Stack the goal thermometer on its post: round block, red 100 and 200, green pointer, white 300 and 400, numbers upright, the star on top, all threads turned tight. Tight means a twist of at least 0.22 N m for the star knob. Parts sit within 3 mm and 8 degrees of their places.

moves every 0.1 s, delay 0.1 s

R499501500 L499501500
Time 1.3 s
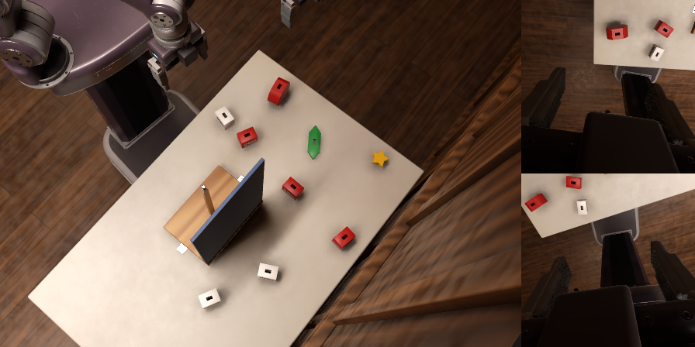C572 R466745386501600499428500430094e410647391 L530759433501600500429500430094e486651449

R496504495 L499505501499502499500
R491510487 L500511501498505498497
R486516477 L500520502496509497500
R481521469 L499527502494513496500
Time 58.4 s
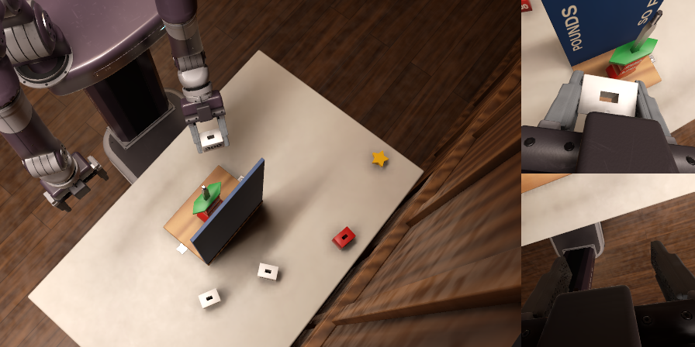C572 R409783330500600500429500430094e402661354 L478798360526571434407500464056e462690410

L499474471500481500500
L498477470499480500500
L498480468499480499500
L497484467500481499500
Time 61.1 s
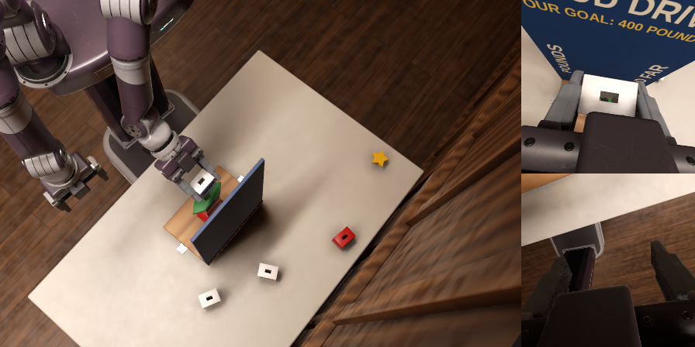C572 R409783330500600500429500430094e402661354 L476794335556569454438498421056e448694394

hold
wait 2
L500505501
L499510502
L499512502
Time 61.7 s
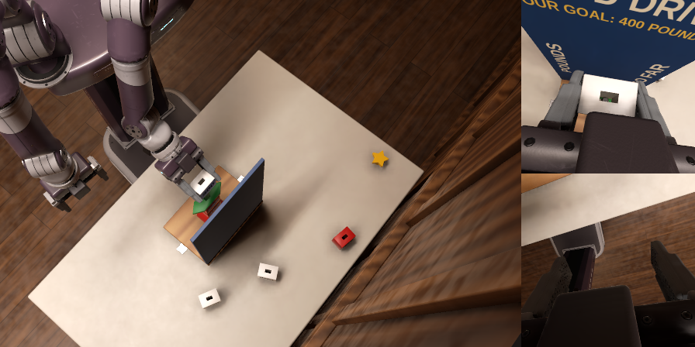C572 R409783330500600500429500430094e402661354 L476795335556569454438498421056e448696393

L499512502
L499508502
hold
hold
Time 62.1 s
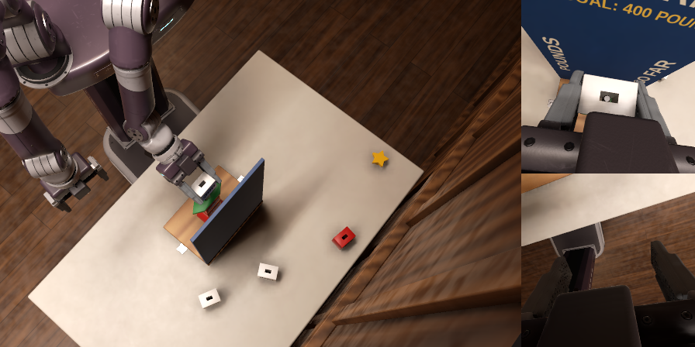C572 R409783330500600500429500430094e402661354 L476799335556569454438498421056e448699392

L500512502501500501500
L500523502502500502500
L500532502
L500534502
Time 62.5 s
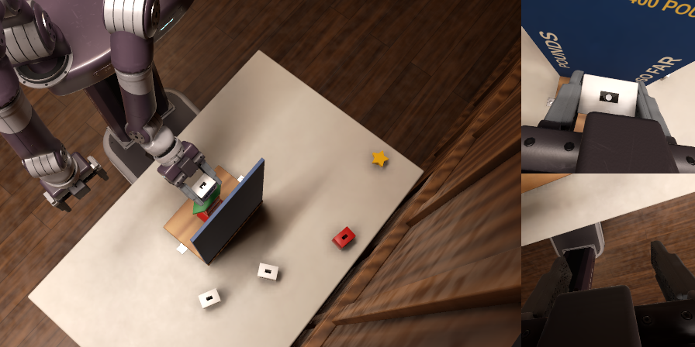C572 R409783330500600500429500430094e402661354 L476805335555570455438499421056e448705390

L500532502500501501500
L500526502
L500518502
L501512502500500500515
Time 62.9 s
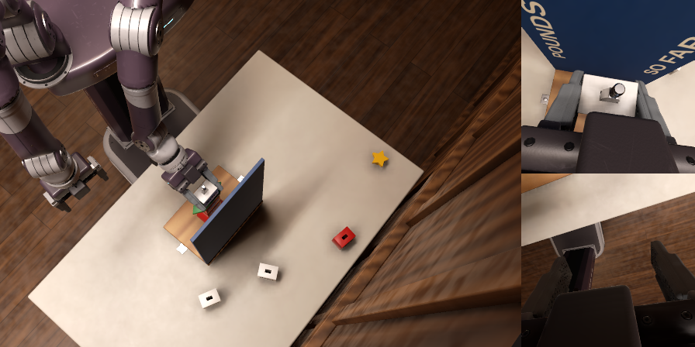C572 R409783330500600500429500430094e402661354 L476817335555571455438498422056e448714389

L501507502
L500502501
hold
hold
hold
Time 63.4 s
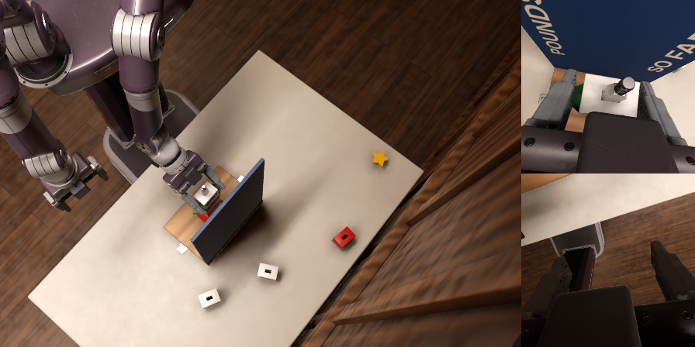C572 R409783330500600500429500430094e402661354 L476819335555571455438498422071e448716389

L494492506501500500500
L486482513
L478472520502502501500
L475469526504504503500
